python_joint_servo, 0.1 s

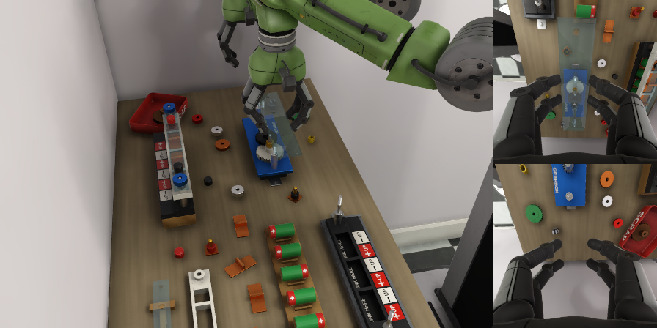R joints 28 1 23 88 121 148 92, 434 -385 143, 0 1 -100, 100 0 0, 37, tips 19 -26 146, 18 27 146, -18 26 146, -18 -27 146. L joints -43 8 35 64 128 137 -9, 425 -118 156, -1 1 -100, 100 0 -1, 38, tips 18 27 146, 18 -27 146, -18 -27 146, -18 27 146. Torso joints 834. Base. Camera 587 585 683, -11 -74 -66, -98 17 -3
right.servo_j([0.495, 0.012, 0.410, 1.538, 2.110, 2.576, 1.607])
right.gripper.move(0.037)
right.move_thumb(0.019, -0.026, 0.146)
right.move_index(0.018, 0.027, 0.146)
right.move_middle(-0.018, 0.026, 0.146)
right.move_ring(-0.018, -0.027, 0.146)
left.servo_j([-0.743, 0.140, 0.611, 1.111, 2.242, 2.385, -0.160])
left.gripper.move(0.038)
left.move_thumb(0.018, 0.027, 0.146)
left.move_index(0.018, -0.027, 0.146)
left.move_middle(-0.018, -0.027, 0.146)
left.move_ring(-0.018, 0.027, 0.146)
torso.move(0.834)
base.move(0.000, 0.000, 0.000)

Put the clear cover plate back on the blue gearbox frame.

right.servo_j([0.548, 0.067, 0.361, 1.499, 2.166, 2.494, 1.615])
right.gripper.move(0.038)
right.move_index(0.018, 0.028, 0.146)
right.move_middle(-0.018, 0.027, 0.146)
left.servo_j([-0.834, 0.360, 0.452, 0.983, 2.340, 2.250, 0.025])
left.gripper.move(0.023)
left.move_thumb(0.018, 0.013, 0.142)
left.move_index(0.018, -0.007, 0.140)
left.move_middle(-0.018, -0.006, 0.139)
left.move_ring(-0.018, 0.007, 0.140)
